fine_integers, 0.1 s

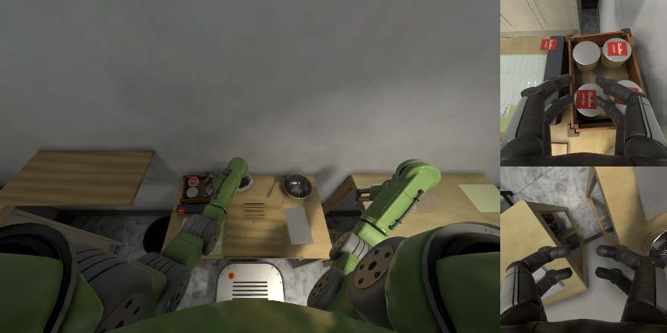R 367 -494 189, 0 0 -100, 43 90 1, 34, tips 18 -25 131, 18 25 131, -18 25 130, -18 -25 130. L 496 213 84, -5 67 -74, 100 -1 -7, 32, tips 18 24 146, 18 -24 147, -18 -24 146, -18 24 146. Base. Head 0 55. Camera 103 -3 859, 57 0 -82, 0 -100 0
36664,-49405,18865,6938,30614,76,3399,1848,-2504,13087,1842,2495,13079,-1842,2495,13039,-1842,-2527,13045,49618,21286,8426,-18048,-17480,-6179,3179,1835,2402,14648,1842,-2377,14680,-1842,-2400,14644,-1842,2419,14580,0,0,0,-24,9591

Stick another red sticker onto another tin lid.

36719,-49381,18865,6940,30621,69,3415,1847,-2502,13088,1842,2517,13088,-1842,2517,13048,-1842,-2552,13055,49303,21405,7885,-18031,-17344,-6015,3211,1834,2419,14646,1842,-2387,14675,-1842,-2328,14610,-1842,2973,14881,4,-1,0,-26,9590
